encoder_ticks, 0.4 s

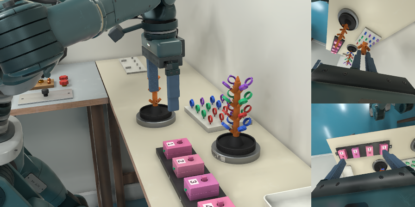R joints 1 102 14 126 -72 95 -142, 315 -362 227, 0 0 -100, 0 100 0, 110. L joints 90 49 -74 101 -75 73 162, 495 119 251, 17 -54 -82, 94 33 -2, 14. Torso joints 379. Base. Camera 73 -1092 515, 27 89 -37, 95 -31 -5
2056,3207,2211,3480,1234,3128,432,110,3070,2600,1211,3195,1191,2884,3893,14,379,0,0,2048

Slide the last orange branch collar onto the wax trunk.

2055,3206,2210,3480,1233,3127,433,110,3079,2534,1208,3285,1207,2833,3922,8,380,0,0,2048
